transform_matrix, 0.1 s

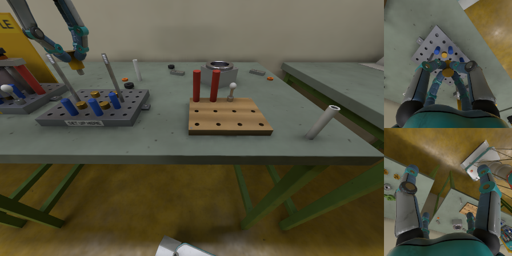R 313 -440 1195, -1 -1 -100, 0 100 -1, 126, tips 0 -73 123, 72 0 123, 0 72 123, -72 0 123. L 344 324 976, 0 -1 -100, -96 -29 0, 16, tips 0 14 123, 14 0 123, 0 -16 123, -16 0 123. Base. Camera 157 26 1029, 71 23 -66, 31 -95 0
right matrix: -1.000 0.001 -0.005 0.313 0.001 1.000 -0.010 -0.440 0.005 -0.011 -1.000 1.195; gripper: 0.126; thumb: 0.000 -0.073 0.123; index: 0.072 0.000 0.123; middle: 0.000 0.072 0.123; ring: -0.072 0.000 0.123
left matrix: 0.291 -0.957 0.001 0.344 -0.957 -0.291 -0.010 0.324 0.010 0.002 -1.000 0.976; gripper: 0.016; thumb: 0.000 0.014 0.123; index: 0.014 0.000 0.123; middle: 0.000 -0.016 0.123; ring: -0.016 0.000 0.123
base: 0.000 0.000 0.000

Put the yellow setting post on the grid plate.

right matrix: -1.000 0.001 -0.004 0.313 0.001 1.000 -0.011 -0.440 0.004 -0.011 -1.000 1.195
left matrix: 0.291 -0.957 -0.002 0.327 -0.957 -0.291 -0.008 0.371 0.007 0.004 -1.000 0.986; gripper: 0.002; thumb: 0.000 0.004 0.118; index: -0.001 -0.001 0.115; middle: -0.001 0.002 0.114; ring: 0.002 -0.001 0.114
